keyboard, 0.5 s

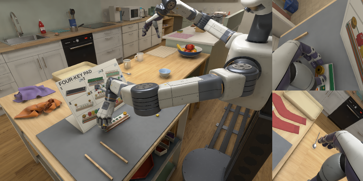R 93 232 1066, 0 100 0, -83 0 56, 96, tips 15 -12 123, 21 106 124, 4 106 125, -13 107 122, -28 104 102. L -183 588 607, 0 100 0, 42 0 91, 21, tips 15 -29 124, 24 -65 125, 6 -66 125, -10 -41 65, -21 -39 59. Base. Camera 633, -1 53 85, 100 3 0

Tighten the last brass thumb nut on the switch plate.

L> s1 e41 x21 thumb 5 -36 -20 index -3 19 -8 middle -1 18 -9 ring 0 1 -3 little 0 -1 -3
